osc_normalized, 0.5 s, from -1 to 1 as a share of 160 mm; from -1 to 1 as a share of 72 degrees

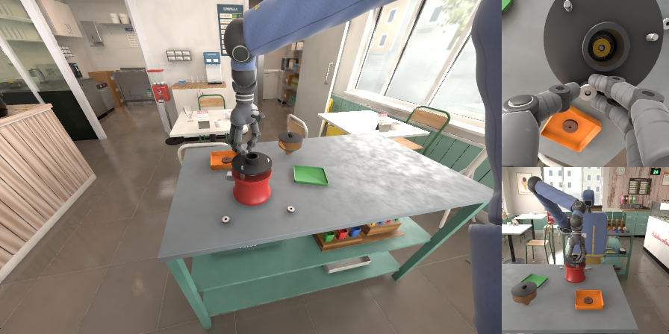R 724 -65 1019, 0 0 -100, -56 83 0, 11, tips 0 -18 176, 15 13 177, -15 18 178. Camera 144 -15 1336, 82 -10 -57, -12 -99 0

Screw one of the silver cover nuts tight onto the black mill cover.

[-0.011, -0.004, -0.003, 0.000, 0.001, -0.423, 1.00, 0.000, 0.000, 0.000, 0.000, 0.000, 0.000, 0.000, -0.014, -0.010]
